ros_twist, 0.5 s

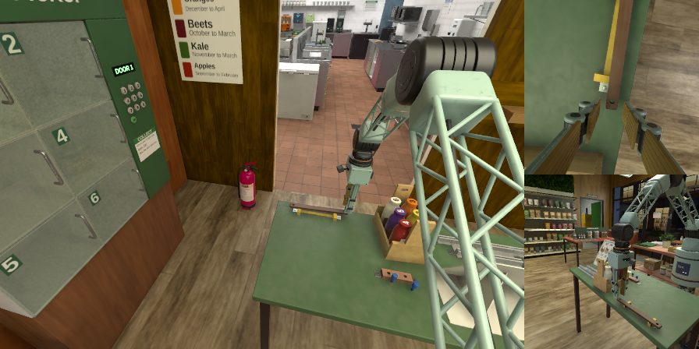R 950 38 69, 0 0 -100, 100 5 0, 42. Base. Camera 66 231 814, 79 20 -57, 24 -97 0

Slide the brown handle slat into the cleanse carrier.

twist: {linear: {x: 0.000, y: 0.000, z: -0.070}, angular: {x: 0.00, y: 0.00, z: 0.00}}
gripper: {position: 0.042}
cmd_vel: {linear: {x: 0.000, y: 0.000}, angular: {z: 0.000}}
